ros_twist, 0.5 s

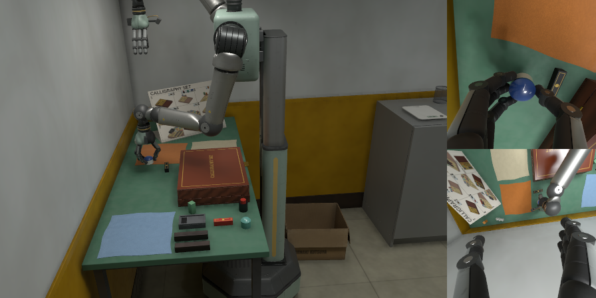R 475 -104 561, 0 0 -100, 0 100 0, 126, tips 0 -75 145, 23 74 147, 0 74 147, -23 74 147. L 486 46 66, 0 0 -100, -97 -26 0, 39, tips 0 30 145, 23 -17 146, 0 -27 146, -23 -12 146. Base. Camera 79 1654 858, 2 -91 -42, -100 -1 -4

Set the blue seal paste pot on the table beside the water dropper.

right_twist: {linear: {x: 0.000, y: 0.000, z: 0.000}, angular: {x: 0.00, y: 0.00, z: 0.00}}
right_gripper: {position: 0.126}
right_thumb: {thumb_x: 0.000, thumb_y: 0.000, thumb_z: 0.000}
right_index: {index_x: 0.000, index_y: 0.000, index_z: 0.000}
right_middle: {middle_x: 0.000, middle_y: 0.000, middle_z: 0.000}
right_ring: {ring_x: 0.000, ring_y: 0.000, ring_z: 0.000}
left_twist: {linear: {x: -0.039, y: 0.149, z: 0.091}, angular: {x: -0.01, y: 0.01, z: 0.31}}
left_gripper: {position: 0.024}
left_thumb: {thumb_x: 0.000, thumb_y: -0.008, thumb_z: -0.002}
left_index: {index_x: 0.000, index_y: 0.004, index_z: -0.002}
left_middle: {middle_x: 0.000, middle_y: 0.003, middle_z: -0.001}
left_ring: {ring_x: 0.000, ring_y: 0.002, ring_z: -0.001}
cmd_vel: {linear: {x: 0.000, y: 0.000}, angular: {z: 0.000}}
